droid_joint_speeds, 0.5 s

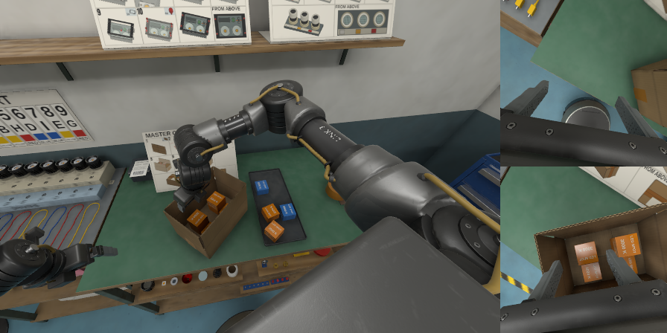R joints 91 12 -104 101 -65 -19 -32, 545 -38 212, 31 17 -94, 47 -89 0, 72. L joints 101 44 -124 124 -52 -23 -18, 485 269 202, 31 -10 -94, -3 -99 10, 110. Torso joints 858. Base. Head -29 45. Camera 121 -39 756, 61 -34 -71, -49 -87 0

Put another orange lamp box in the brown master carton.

[0.16, 0.49, -0.17, 0.67, -0.09, 0.22, 0.33, 0.34, 0.00, 0.01, 0.00, -0.01, 0.01, 0.00, -0.01, 0.00, 0.001, 0.000, 0.000, 0.000, 0.00, 0.00]
